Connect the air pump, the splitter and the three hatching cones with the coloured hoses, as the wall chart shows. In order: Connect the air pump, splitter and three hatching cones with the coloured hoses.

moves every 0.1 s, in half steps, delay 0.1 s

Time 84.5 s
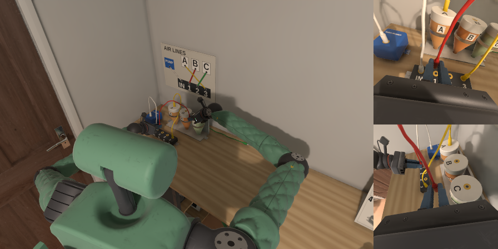C538 R490728559437558552564500577013e593696423 L441753578558543570577500436012e319727450

hold
hold
L506504492
L511514488501500498500
L513520489
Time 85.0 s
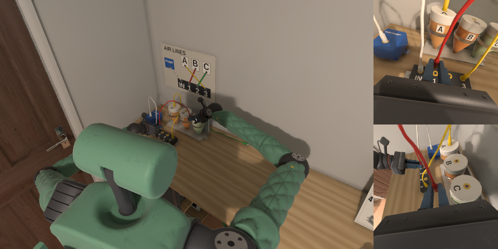C538 R490728559437558552564500577013e593696423 L442754577558543570577500436012e319727450

L510520489e519518503
L506516492e515512506
L503510495e512508507
L502508496e514508507
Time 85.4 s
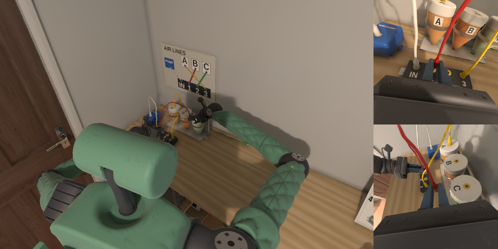C538 R490728559437558552564500577013e593696423 L444759576558542570577500436012e320731449

L501510498e515508506
L499512497e515508506
L500512496e512508507
L501518494e512508507
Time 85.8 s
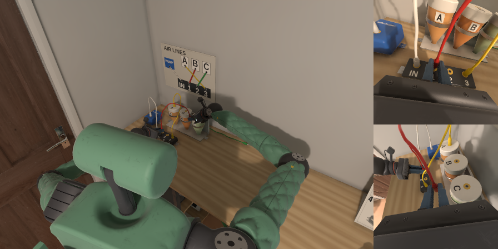C538 R490728559437558552564500577013e593696423 L443761576558542570577500436012e321732448

L503520495e514508507
Le514506507
hold
hold
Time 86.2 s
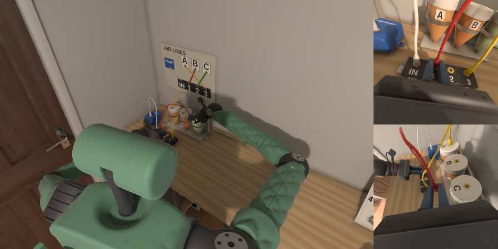C538 R490728559437558552564500577013e593696423 L443763576558540570577500436012e322733448

hold
L501502494499500502500
L500498496
L500496496
L500496496499500502511
